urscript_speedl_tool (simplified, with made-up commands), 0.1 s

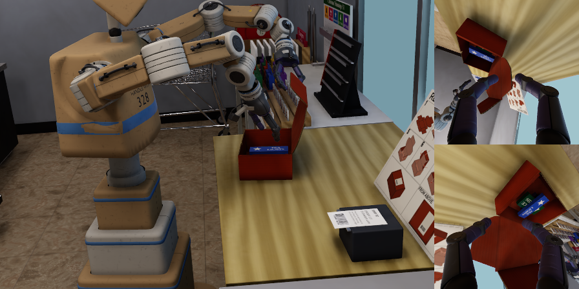R 108 506 1477, 30 87 39, -51 -20 84, 55, tips 0 -36 146, 0 36 146. L 217 477 1843, 3 72 -69, 90 27 33, 30, tips 0 23 146, 0 -23 147. Base. Camera 669, -2 34 94, 100 7 0

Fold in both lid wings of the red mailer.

right: speedl(in_tool([-0.043, -0.189, -0.105, -0.64, -0.37, -0.66]), a=5)
right: rq_move(143)
right: set_thumb([0.000, 0.000, 0.000])
right: set_index([0.000, 0.000, 0.000])
left: speedl(in_tool([-0.008, 0.004, -0.005, 0.02, -0.01, 0.02]), a=5)
left: rq_move(194)
left: set_thumb([0.000, 0.000, 0.000])
left: set_index([0.000, 0.000, 0.000])
set_base([0.000, 0.000, 0.00])
